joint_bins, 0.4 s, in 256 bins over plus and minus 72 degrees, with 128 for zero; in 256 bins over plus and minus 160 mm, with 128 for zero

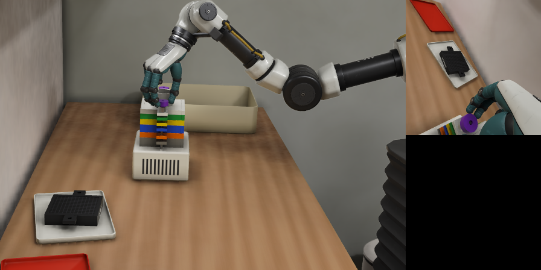R joints 67 16 67 30 -98 -27, 667 -319 206, 0 -1 -100, 89 45 0, 32, tips 16 23 124, 24 70 125, 6 71 125, -10 41 61, -22 40 55. Torso joints 297. Base. Camera 948 1258 623, -23 -93 -30, -97 22 5

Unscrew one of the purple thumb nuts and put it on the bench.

123 110 131 62 131 199 87 128 128 128 128 128 128 128 128 128 128 128 129 128 127 130 128 128 128 128
